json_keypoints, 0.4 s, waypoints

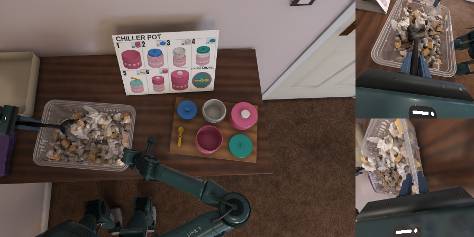R 396 -163 948, 41 50 -77, -11 -81 -58, 16. L 517 199 996, -9 -79 -60, -99 12 -1, 19. Base. Camera 263 -361 1904, 26 -1 -97, -6 -100 0
{"right": {"points": [347.7, -222.9, 1039.8, 398.4, -148.6, 958.3, 394.5, -178.0, 937.2]}, "left": {"points": [527.7, 293.7, 1068.3, 497.6, 200.9, 995.7, 536.4, 196.1, 996.2]}, "base": [0.0, 0.0, 0.000]}

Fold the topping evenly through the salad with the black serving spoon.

{"right": {"points": [347.1, -222.2, 1040.6, 397.2, -154.9, 954.2, 395.1, -171.1, 942.7]}, "left": {"points": [452.0, 257.6, 1111.9, 447.0, 176.1, 1022.8, 475.3, 172.7, 1029.1]}}
